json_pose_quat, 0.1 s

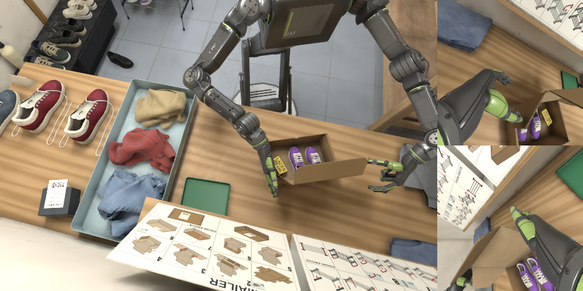R 639 -166 249, 41 90 -16, 74 -43 -52, 28, tips 55 104 74, 26 141 100, 4 154 102, -18 145 97, -40 122 86. L 686 130 201, -24 -80 -54, -89 -4 45, 81, tips 15 3 125, 24 -90 125, 6 -96 125, -10 -40 66, -21 -39 60. Base. Camera 810 -433 1078, -34 4 -94, 15 99 -1
{"right": {"position": [0.639, -0.166, 0.249], "rotation": [0.485, -0.728, -0.222, -0.430], "gripper": 0.028, "thumb": [0.055, 0.104, 0.074], "index": [0.026, 0.141, 0.100], "middle": [0.004, 0.154, 0.102], "ring": [-0.018, 0.145, 0.097], "little": [-0.040, 0.122, 0.086]}, "left": {"position": [0.686, 0.130, 0.201], "rotation": [0.447, 0.700, -0.531, 0.168], "gripper": 0.081, "thumb": [0.015, 0.003, 0.125], "index": [0.024, -0.090, 0.125], "middle": [0.006, -0.096, 0.125], "ring": [-0.010, -0.040, 0.066], "little": [-0.021, -0.039, 0.060]}, "base": [0.000, 0.000, 0.000]}

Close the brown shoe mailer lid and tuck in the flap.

{"right": {"position": [0.639, -0.159, 0.251], "rotation": [0.485, -0.727, -0.220, -0.433], "gripper": 0.029, "thumb": [0.056, 0.103, 0.075], "index": [0.027, 0.144, 0.096], "little": [-0.040, 0.123, 0.084]}, "left": {"position": [0.682, 0.120, 0.202], "rotation": [0.455, 0.695, -0.532, 0.163], "gripper": 0.076, "thumb": [0.015, 0.002, 0.124], "index": [0.024, -0.084, 0.125], "middle": [0.006, -0.091, 0.125], "ring": [-0.010, -0.040, 0.067]}}
